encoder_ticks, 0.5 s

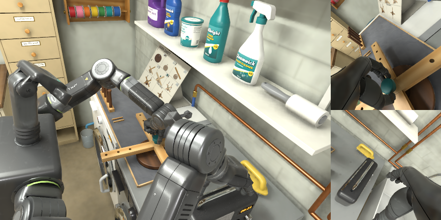R joints 151 68 -93 92 -84 101 -155, 439 -401 333, 0 0 -100, 100 0 0, 96, tips 15 -12 123, 21 106 124, 4 106 125, -13 107 122, -28 104 102. L joints 130 -1 -113 77 108 -109 150, 502 32 114, 1 0 -100, -10 -99 0, 33, tips 15 -20 125, 24 -68 126, 6 -68 126, -10 -40 66, -22 -39 59. Torso joints 183. Base. Camera 167 -611 762, 41 72 -57, 89 -44 8
3767,2818,995,3093,1092,3197,280,96,15,-12,123,21,106,124,4,106,125,-13,107,122,-28,104,102,3530,2037,759,2922,3278,803,3755,33,15,-20,125,24,-68,126,6,-68,126,-10,-40,66,-22,-39,59,183,0,0,2048

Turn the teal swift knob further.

3765,2818,994,3093,1091,3195,279,96,15,-12,123,21,106,124,4,106,125,-13,107,122,-28,104,102,3550,2237,824,3242,2990,1074,3274,15,17,-48,116,22,-55,121,5,-56,121,-9,-40,61,-21,-39,56,183,0,0,2048
